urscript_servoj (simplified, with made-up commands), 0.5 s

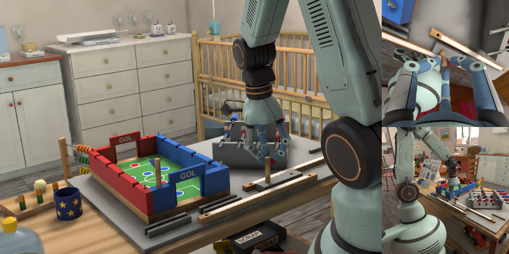R joints 94 7 135 6 38 76, -69 -332 103, -13 -2 -99, -98 -11 14, 23, tips 0 -20 147, 17 10 146, -17 10 146. Torso joints 163. Base. Camera 519 505 489, -41 -87 -29, -89 44 -7
servoj([1.6350, 0.1174, 2.3475, 0.0996, 0.6639, 1.3200])
rq_move(213)
set_thumb([0.000, -0.020, 0.147])
set_index([0.017, 0.010, 0.146])
set_middle([-0.017, 0.010, 0.146])
set_torso([0.163])
set_base([0.000, 0.000, 0.0000])

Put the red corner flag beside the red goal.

servoj([1.6234, 0.1479, 2.3628, 0.0998, 0.6153, 1.3329])
set_thumb([0.000, -0.019, 0.146])
